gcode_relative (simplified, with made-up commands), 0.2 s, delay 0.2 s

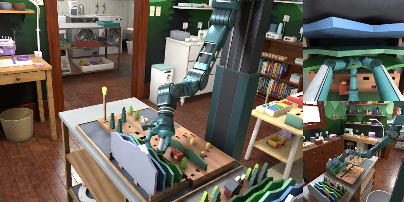R 624 228 77, 23 0 -97, -48 -87 -12, 3, tips 0 -7 148, 6 3 147, -14 8 151. Base. Camera 1149 875 645, -56 -74 -39, -81 58 6

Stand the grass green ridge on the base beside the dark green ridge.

G91 G1 X-0.5 Y0.8 Z10.2 A0.0 B0.0 C0.0 S27.2
